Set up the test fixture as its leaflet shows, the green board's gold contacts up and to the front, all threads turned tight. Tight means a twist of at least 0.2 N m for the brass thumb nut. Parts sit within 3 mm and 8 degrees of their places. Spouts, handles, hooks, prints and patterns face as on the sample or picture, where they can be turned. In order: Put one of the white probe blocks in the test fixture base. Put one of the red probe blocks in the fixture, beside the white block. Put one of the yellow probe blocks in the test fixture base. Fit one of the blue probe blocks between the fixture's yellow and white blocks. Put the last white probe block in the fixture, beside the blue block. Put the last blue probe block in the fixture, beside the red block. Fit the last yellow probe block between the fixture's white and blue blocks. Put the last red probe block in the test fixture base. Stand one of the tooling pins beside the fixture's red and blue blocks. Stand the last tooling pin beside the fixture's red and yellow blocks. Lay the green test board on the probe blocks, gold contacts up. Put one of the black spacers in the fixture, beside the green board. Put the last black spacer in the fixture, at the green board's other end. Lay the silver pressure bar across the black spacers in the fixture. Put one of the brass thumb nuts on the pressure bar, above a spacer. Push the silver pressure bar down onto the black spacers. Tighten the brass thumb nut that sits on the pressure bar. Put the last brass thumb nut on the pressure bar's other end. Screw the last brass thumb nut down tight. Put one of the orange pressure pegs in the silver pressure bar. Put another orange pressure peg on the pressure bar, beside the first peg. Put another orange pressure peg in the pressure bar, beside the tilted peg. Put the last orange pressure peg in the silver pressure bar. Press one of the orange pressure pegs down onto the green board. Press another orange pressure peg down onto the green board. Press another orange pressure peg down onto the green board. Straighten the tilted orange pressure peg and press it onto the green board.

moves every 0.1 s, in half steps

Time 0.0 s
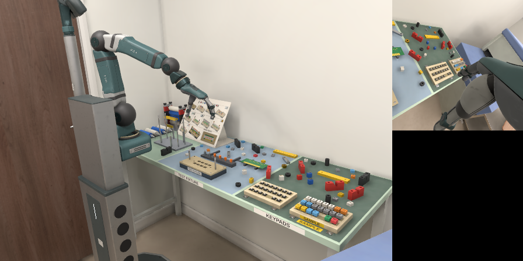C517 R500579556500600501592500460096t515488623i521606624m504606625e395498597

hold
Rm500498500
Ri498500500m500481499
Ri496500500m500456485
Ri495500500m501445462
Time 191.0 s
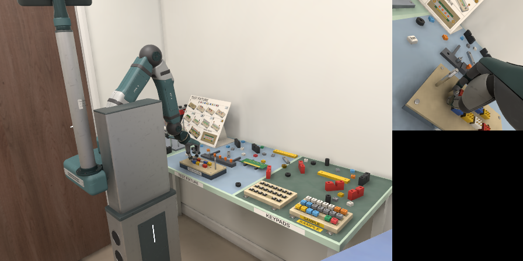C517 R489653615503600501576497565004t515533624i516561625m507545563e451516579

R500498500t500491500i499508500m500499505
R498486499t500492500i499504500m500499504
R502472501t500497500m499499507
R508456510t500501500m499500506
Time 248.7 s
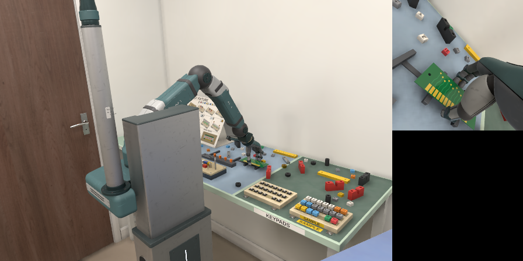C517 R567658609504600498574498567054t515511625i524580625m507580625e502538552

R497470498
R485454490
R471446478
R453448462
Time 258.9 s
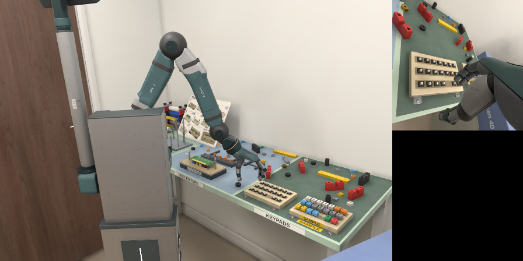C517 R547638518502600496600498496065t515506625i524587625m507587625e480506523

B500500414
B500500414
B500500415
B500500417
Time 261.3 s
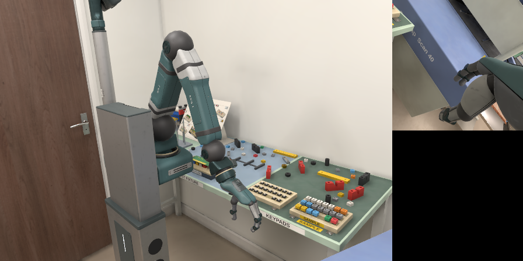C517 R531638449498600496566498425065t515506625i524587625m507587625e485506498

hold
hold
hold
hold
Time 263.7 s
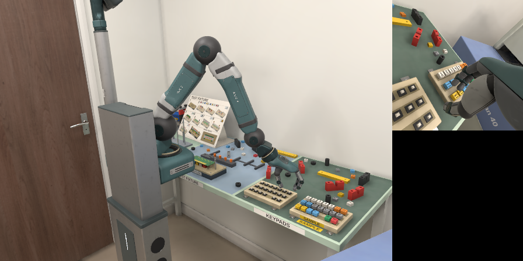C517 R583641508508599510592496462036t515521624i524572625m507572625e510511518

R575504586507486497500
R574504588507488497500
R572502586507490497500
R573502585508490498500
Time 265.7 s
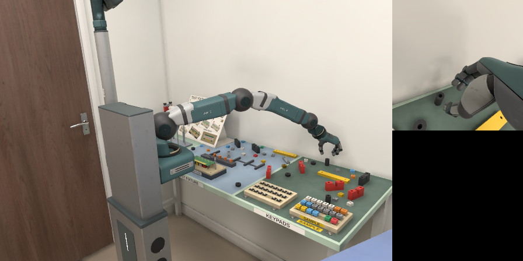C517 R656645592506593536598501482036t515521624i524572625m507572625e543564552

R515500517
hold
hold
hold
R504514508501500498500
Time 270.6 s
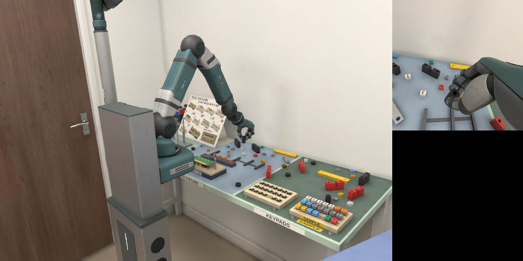C517 R554629623490593536596500528012t515531624i524558625m506558625e497509559

R395500546502478501500
R394500545502478501500
R394500545499476502500
R394500545499474502500
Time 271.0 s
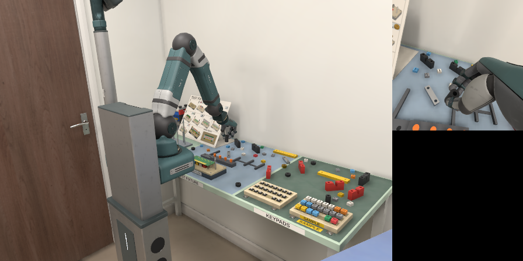C517 R532629631484593533590500544012t515531624i524557625m506558625e489507561

R392500543500474500500
R389500537502474501500
R388500524502476501500
R394500504501478503500
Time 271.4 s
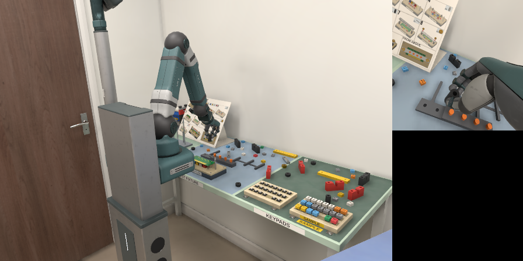C517 R510629636478593530581500559012t515531624i524557625m506558625e481505563

R402500488499480502500
R426500482499486502500
R450500486502490501500
R473500494
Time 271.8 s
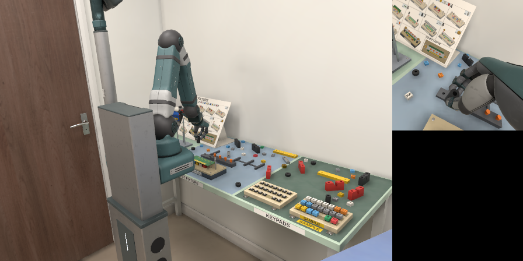C517 R496629632476593528575500566012t515531624i524557625m506558625e475503560

hold
hold
hold
B499500500
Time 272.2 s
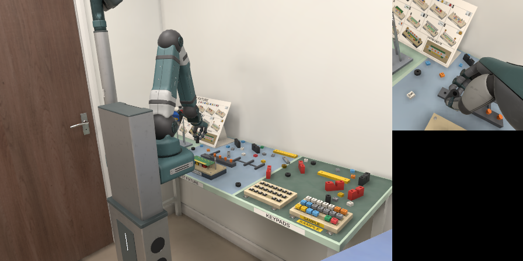C517 R495629633475593528575500567012t515531624i524557625m506558625e475503560

B490500500
B476500500
B464500500
Rt501510497i499496499 B462500500
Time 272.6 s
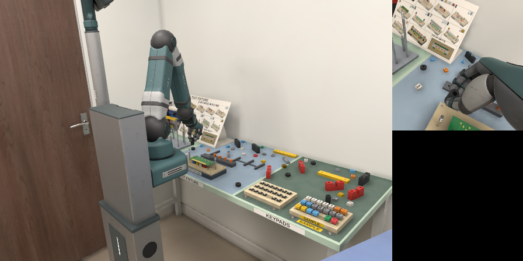C517 R487629625475593528575500567012t515531624i524557625m506558625e468503554

B471500500
hold
hold
hold
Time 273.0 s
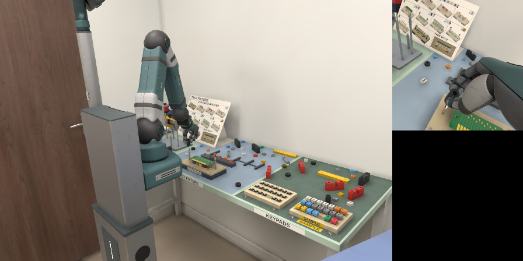C517 R484629622475593528575500567011t515531624i524558625m506558625e463503549

hold
hold
hold
hold
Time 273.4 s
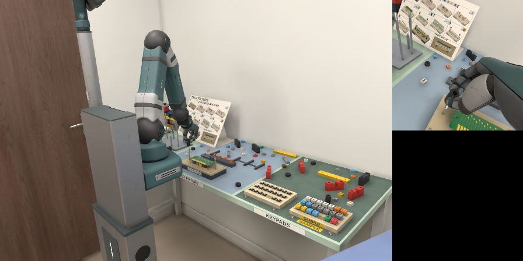C517 R484629622475593528575500567011t515531624i524558625m506558625e463503549

hold
hold
R500500500498496496500
R499500502497490493500
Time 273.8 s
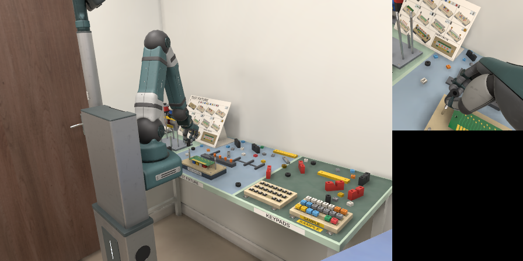C517 R483629622476593527573499568011t515531624i524558625m506558625e463503549

R496502502495486489500
R496504502493484488500
R497514501494486491500
R498520499496492495500
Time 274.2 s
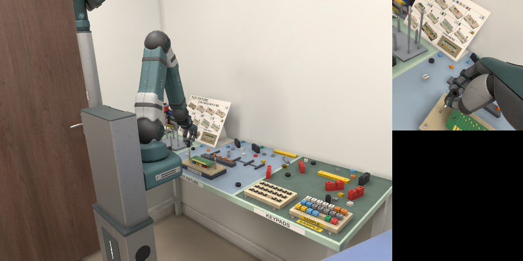C517 R483631622480596521566497575011t515531624i524558625m506558625e463503551

R500524500499496497500
R500524500
R500532500500500500500
R500542500
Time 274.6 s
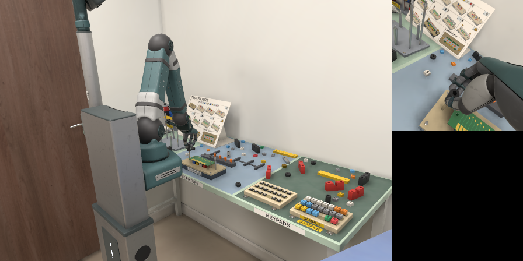C517 R483638622481596520565497576011t515531624i524558625m506558626e465506556

R500552500
R500556500
R500544500
R501528498
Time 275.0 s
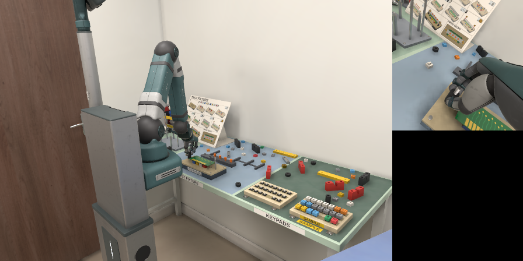C517 R483648622481596520565497576011t515531624i524558625m506558626e469513567

R499514497
hold
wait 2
R500500500t500504499i500497499m500497499
Rt500499500i500499500m500499500
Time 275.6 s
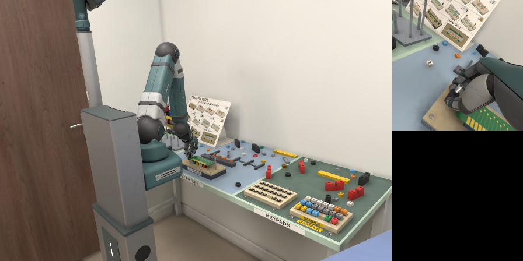C517 R483649622481596520565497576012t515531624i524558625m506558626e470514568

Rt500498500i500502500m500502500
Rt500496500i500505500m500504500
Rt500492500i500511500m500512500
Rt500494500i500510500m500512499
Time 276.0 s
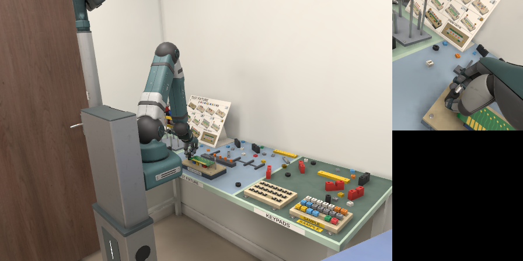C517 R483649622481596520565497576022t515526624i524564626m506563626e470514568

Rt500498500i500506500m500507499
Rm500501500
hold
hold
R500490500
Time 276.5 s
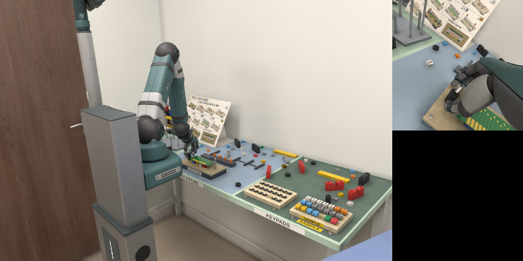C517 R483649622481596520565497576030t515524624i524569626m506570626e470514568

R500476500
R507456497500502500500
R518434495500504500500
R542436487498508499500
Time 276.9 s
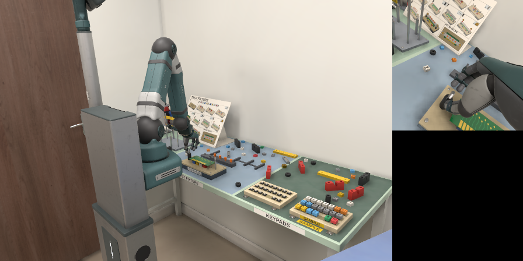C517 R485640622481596521566497575030t515524624i524569626m506570626e467508560

R573460477497514498500
R595486472496520495500
R605500472496522495500
R608504468496522495500
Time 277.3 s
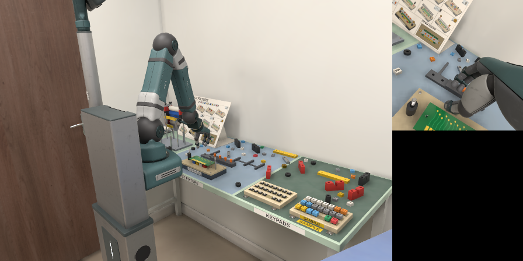C517 R502635617486597521575497566030t515524624i524569626m506570626e471506553

R609506467495520497500
R609508467495520497500
R609508467495518497500
R610508465496516495500
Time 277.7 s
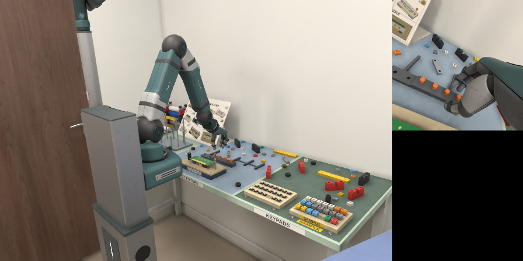C517 R524636611491598519584497555030t515524624i524569626m506570626e480508552

R610506465496516495500
R609506467495516497500
R609506467495514497500
R606506463495514497500
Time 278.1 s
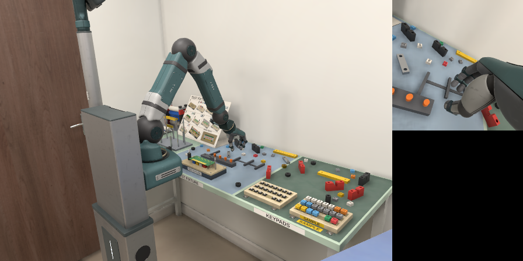C517 R547638604495599516589497545030t515524624i524569626m506570626e490512551

R605506457495514497500
R598506447495514497500
R586506432494514498500
R576506418494516498500
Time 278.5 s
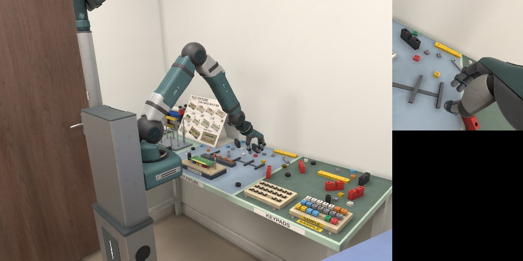C517 R567639594497599513593498536030t515524624i524569626m506570626e498516547

R567506410497516498500
R560504406497516498500
R559504405496516499500
R560506403496516499500
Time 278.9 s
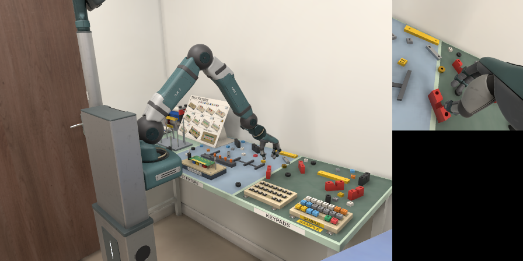C517 R581640575500599510597498524030t515524624i524569626m506570626e504518540

R560506403496516499500
R559504405496516499500
R557504403496514499500
R557504403496514499500
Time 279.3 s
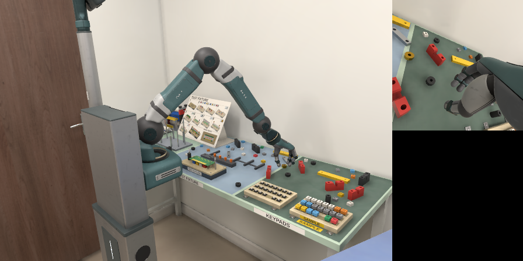C517 R592641558500600508599499514030t515524624i524569626m506570626e510521532

R557506403496514499500
R557506403496514499500
R557504403496512499500
R559504405496512499500
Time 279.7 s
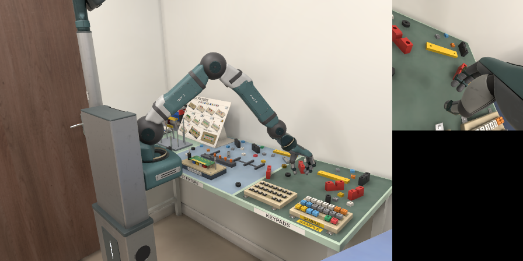C517 R606642536501600504600499503030t515524624i524569626m506570626e516526525

R559504405494512501500
R556506408496510502500
R551504412496510499500
R542504427497508498500
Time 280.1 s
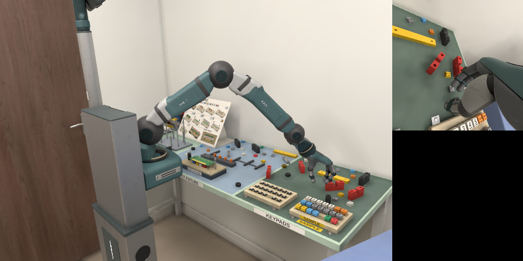C517 R618643517500600501600500495030t515524624i524569626m506570626e522534517

R530502448498506499500
R518500469
hold
hold
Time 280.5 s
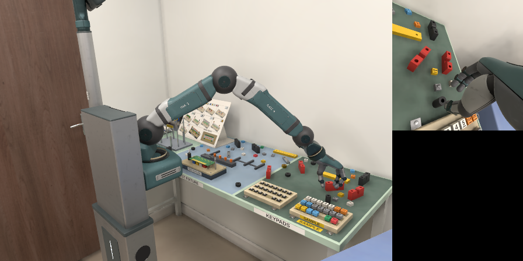C517 R622644509500600500600500492030t515524624i524569626m506570626e524537514

hold
R499500497500500500500
R501502498t500497500i500503500m500503500
R500516500
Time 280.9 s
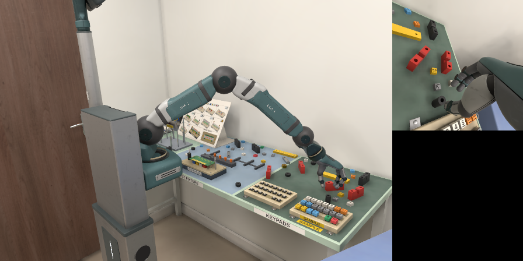C517 R622644509500600500600500492033t515523624i524571626m506571626e524537513

R500532500
R498544499
R498548499
R500542500
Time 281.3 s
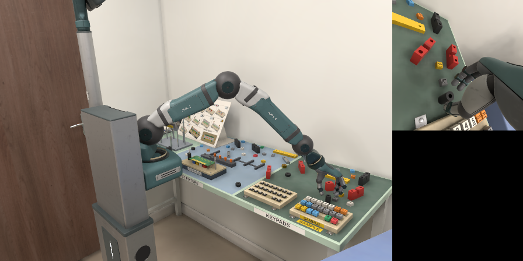C517 R622653509500600500600500492036t515522624i524572626m506573626e526542513

R500530500
R500516500
hold
R500500500
hold
Rt500505501i500494500m500494500
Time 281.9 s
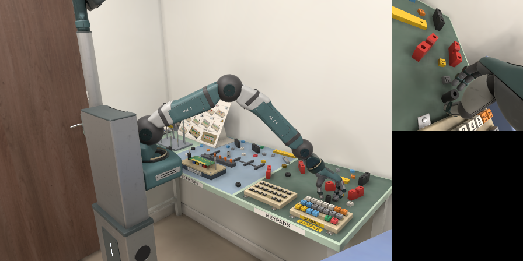C517 R622656509500600500600500492036t515522624i524572626m506573626e528545513

hold
R499500502499498502500t500505500i500494500m500494500
Rt500506500i500494500m500494500
R500500500500500500500t500506500i500494500m500494500
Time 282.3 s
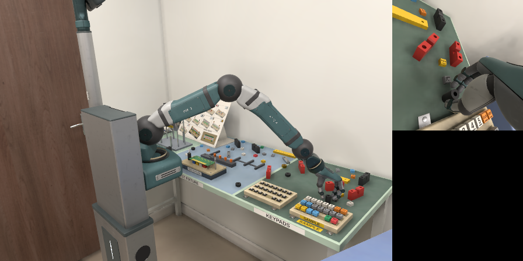C517 R622656509499600499600501493022t515527625i524565626m506565626e528545513

R500500500t500505500i500494500m500494500
Rt500506500i500494500m500494500
Rt500504500i500494500m500494500
Rt500503499i499498499m500498499
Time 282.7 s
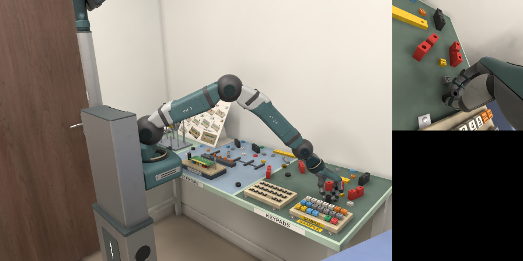C517 R622656509500600500600500492012t515531625i524559626m506559626e528545513

Rt500508497i499497498m500498498
R500498500t501512496i499496498m500496497
R500484500t501512496
R495466497
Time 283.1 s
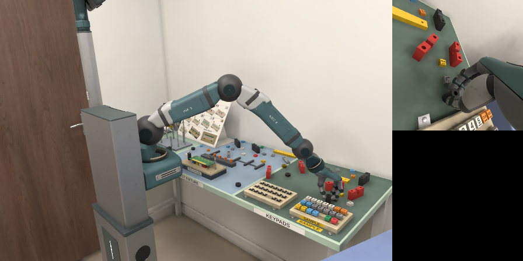C517 R622655509500600500600500492011t515533624i524559626m506559625e527544513

R478450483500504500500i498494498
R456440468500506500500t501510497
R436440455500508500500
R426444449500510500500
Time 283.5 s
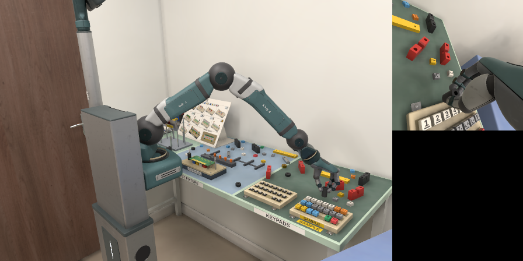C517 R614644503500600500599500488011t515533624i524559626m506560625e520532511

R422448444500512500500
R419450441501514503500
R418454439501514503500
R417458437499514502500
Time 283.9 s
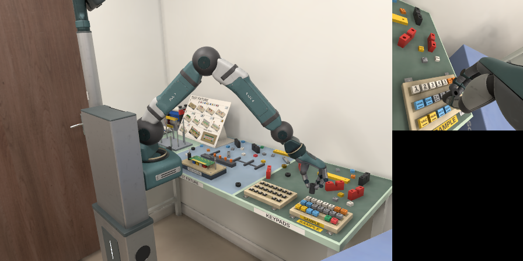C517 R599634493500600500598500480011t515533624i524559626m506559625e507518507

R415470436499516502500
R412480434500518500500
R412490430500520500500
R414496426501520503500
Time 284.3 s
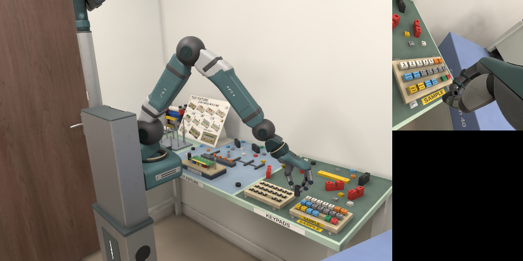C517 R581628480501600500595499468011t515533624i524559626m506559625e495510504

R419500420501522503500
R425502414499522502500
R432500407499524502500
R437500403499524502500
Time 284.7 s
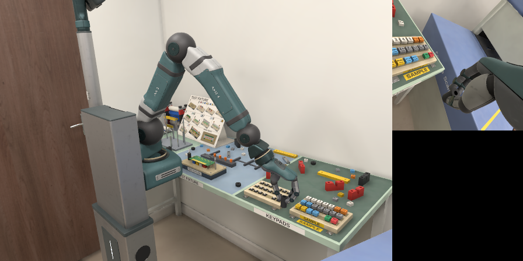C517 R563628461500600500587500451011t515533624i524559626m506559625e488507499

R436500405500526500500
R431500409500526500500
R418500421499524502500
R405500437499524502500
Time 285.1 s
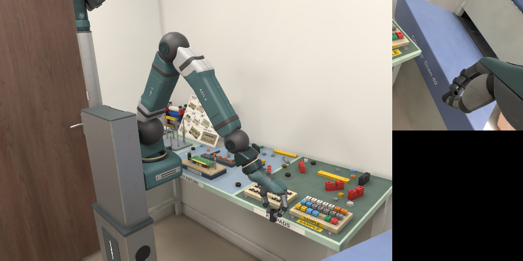C517 R552628445500600500578500438011t515533624i524559626m506559625e482506494

R397498453499524502500
R392498464497522501500
R395500471499522502500
R404500475500522500500
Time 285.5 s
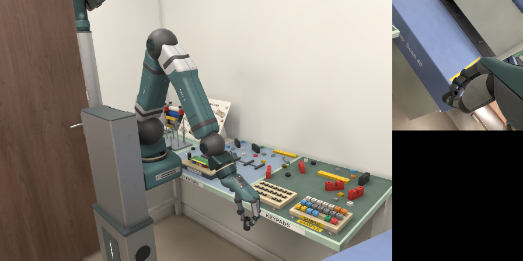C517 R530628436500600500567500425011t515533624i524559626m506559625e473503494

R424500481500518500500
R447500486499512502500
R472500491
hold
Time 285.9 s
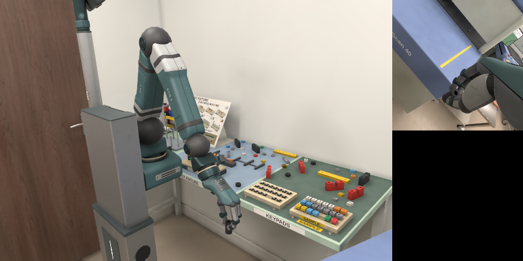C517 R516628433500600500558500418011t515533624i524559626m506559625e469502494

hold
R498500499
hold
B500500503
B500500509
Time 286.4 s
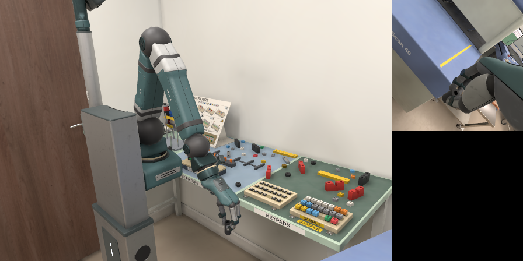C517 R516628432500600500558500418011t515533624i524559626m506559625e469502494

B500500517
B500500525
R502500501 B500500531
B500500537
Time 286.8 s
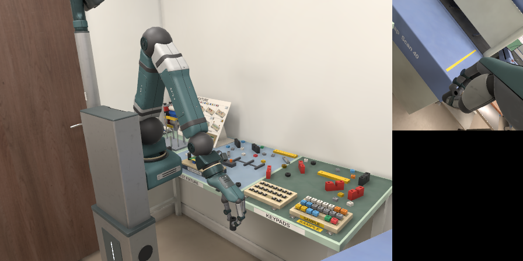C517 R521628438500600500563500422011t515533624i524559626m506559625e470502496

Rt501509497i499494498m499494497 B500500543
B500500549
B500500555
B500500560
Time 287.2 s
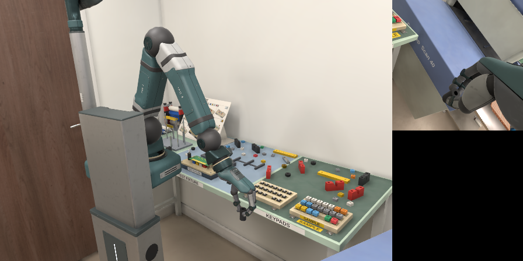C517 R531628450500600500573500432011t515533624i524559625m506559625e471502501

R499500502500500500500 B500500565
B500500569
R502500501 B500500573
B500500577
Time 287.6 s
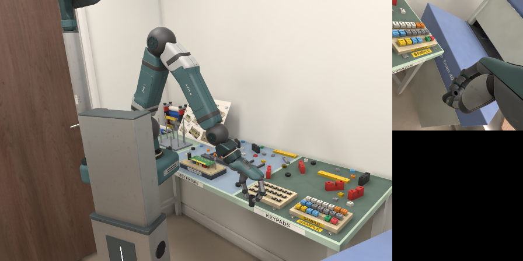C517 R540628467500600500584500446011t515533624i524559625m506559625e472502507

B500500580
B500500582
B500500584
B500500586
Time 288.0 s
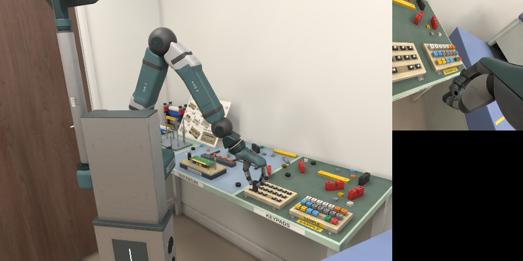C517 R547628492500600500595500468011t515533624i524559625m506559625e472502515

Rm500496498 B500500587
B500500586
B500500586
B500500585
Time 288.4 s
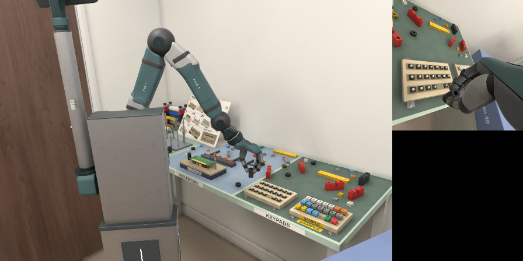C517 R548628523500600500600500496011t515533624i524559625m506559625e470502523

B500500584
B500500581
B500500579
B500500576
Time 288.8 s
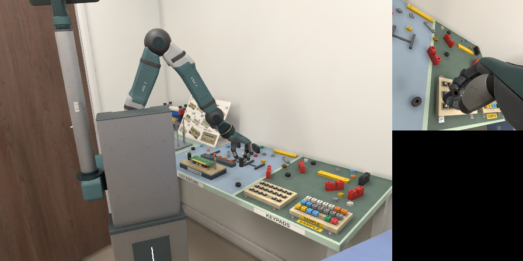C517 R541628549500600500598500520011t515533624i524559625m506559625e465502530

B500500572
B500500568
B500500563
B500500558
